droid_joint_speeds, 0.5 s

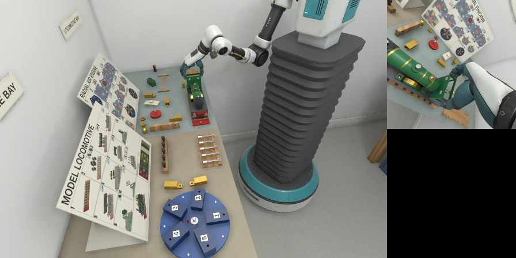R joints 13 8 110 -19 -94 20, 449 -350 995, -10 -19 -98, 87 -49 0, 69, tips 15 5 125, 24 88 126, 6 88 125, -11 43 56, -22 42 51. Torso joints 449. Base. Camera 1027 495 1553, -40 -62 -67, -80 60 -8

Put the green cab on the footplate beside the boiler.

[-0.04, 0.00, -0.02, 0.03, 0.06, 0.04, 0.44, 0.000, 0.000, 0.000, 0.000, 0.000, 0.000, 0.000, 0.000, 0.000, 0.000, 0.000, 0.000, 0.000, 0.000, 0.000, 0.000, 0.000, 0.000, 0.000]
